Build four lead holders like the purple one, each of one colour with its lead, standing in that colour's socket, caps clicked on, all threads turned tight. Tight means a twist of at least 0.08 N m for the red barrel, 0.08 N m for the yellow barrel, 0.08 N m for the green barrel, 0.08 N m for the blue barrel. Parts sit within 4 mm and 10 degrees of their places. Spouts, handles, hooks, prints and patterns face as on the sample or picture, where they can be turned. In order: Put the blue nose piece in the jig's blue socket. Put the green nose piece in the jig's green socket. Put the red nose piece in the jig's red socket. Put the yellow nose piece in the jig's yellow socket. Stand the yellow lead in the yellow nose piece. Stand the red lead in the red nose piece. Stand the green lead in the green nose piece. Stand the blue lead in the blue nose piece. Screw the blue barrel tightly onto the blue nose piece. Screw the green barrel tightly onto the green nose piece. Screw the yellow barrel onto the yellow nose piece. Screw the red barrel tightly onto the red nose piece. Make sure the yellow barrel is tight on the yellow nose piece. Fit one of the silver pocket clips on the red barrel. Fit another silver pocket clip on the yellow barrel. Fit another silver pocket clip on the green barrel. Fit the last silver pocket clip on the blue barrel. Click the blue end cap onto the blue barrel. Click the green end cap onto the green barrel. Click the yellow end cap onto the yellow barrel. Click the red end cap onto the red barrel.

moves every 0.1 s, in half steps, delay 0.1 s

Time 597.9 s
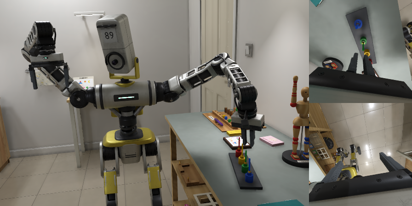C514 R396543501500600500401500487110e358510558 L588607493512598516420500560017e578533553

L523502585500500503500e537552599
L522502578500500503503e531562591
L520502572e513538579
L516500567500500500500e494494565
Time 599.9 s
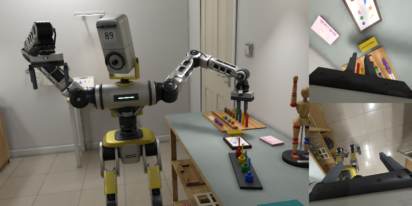C514 R396543501500600500401500487110e358510558 L616609597504600505421500561023e554533629

L522502583498500501500e492624556
L524502589500500503503e494610536
L526500595500500503500e501568514
L527500599497500503500e503528503
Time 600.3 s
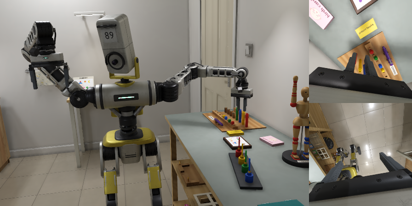C514 R396543501500600500401500487110e358510558 L621609615502600503421500561026e552554639

L528502604e510512497
L527504599498500501500
L522510578
L515514553500500500500
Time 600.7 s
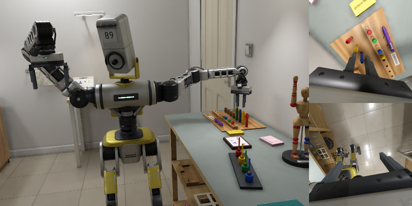C514 R396543501500600500401500487110e358510558 L626609637500600500421500561026e554559639

L509510526
hold
hold
hold
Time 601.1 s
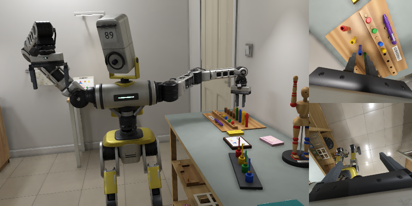C514 R396543501500600500401500487110e358510558 L628612644500600500421500561026e556560638

hold
hold
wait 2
L500518500
L501536502
